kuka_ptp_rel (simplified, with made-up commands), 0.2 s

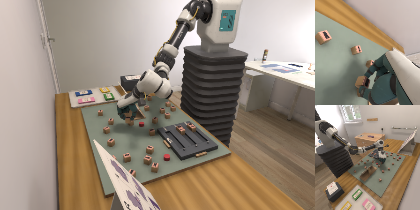R joints 19 36 65 -3 -105 87, 332 -607 77, -24 9 -97, -36 -93 0, 8, tips 15 30 124, 16 63 125, 7 44 68, -10 40 61, -21 40 55. Torso joints 436. Base. Camera 1138 -700 534, -86 25 -44, 27 96 2

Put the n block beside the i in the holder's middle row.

PTP_REL {A1 0.11, A2 -2.26, A3 4.18, A4 -2.66, A5 -2.43, A6 -2.00}
GRIP(0.0)
SET_middle({middle_x 0.0, middle_y 0.1, middle_z -1.8})
SET_ring({ring_x 0.0, ring_y 0.0, ring_z -1.2})
SET_little({little_x -0.6, little_y -0.1, little_z -1.2})
